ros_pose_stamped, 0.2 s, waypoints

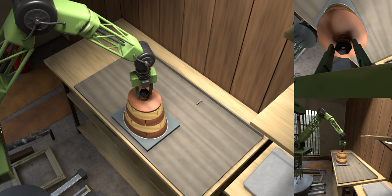R 839 -87 231, 1 0 -100, 98 -21 0, 51. Base. Camera 430 -975 1372, 28 58 -77, 89 -45 -2
pose: {position: {x: 0.8392, y: -0.0875, z: 0.2306}, orientation: {x: 0.779, y: 0.627, z: 0.002, w: 0.001}}
gripper: {position: 0.0513}
base: {forward: 0.0000, left: 0.0000, turn_left: 0.000}

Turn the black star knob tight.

pose: {position: {x: 0.8393, y: -0.0875, z: 0.2306}, orientation: {x: 0.655, y: 0.756, z: 0.003, w: 0.001}}
